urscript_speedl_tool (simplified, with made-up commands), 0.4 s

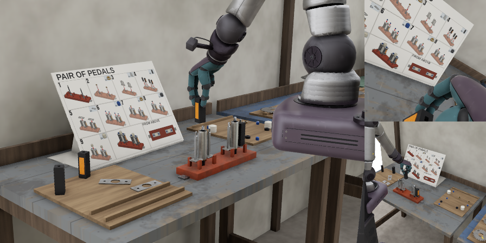R 52 266 1329, -1 100 0, -52 -1 85, 17, tips 15 29 125, 24 61 126, 6 62 125, -10 42 56, -22 41 51. Base. Camera 1261, 0 24 97, 100 -1 0

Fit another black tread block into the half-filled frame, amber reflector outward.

speedl(in_tool([-0.075, -0.010, -0.010, 0.01, -0.02, -0.25]), a=5)
rq_move(248)
set_thumb([0.000, 0.000, 0.000])
set_index([0.000, 0.000, 0.000])
set_middle([0.000, 0.000, 0.000])
set_ring([0.000, 0.000, 0.000])
set_little([0.000, 0.000, 0.000])
set_base([0.000, 0.000, 0.000])
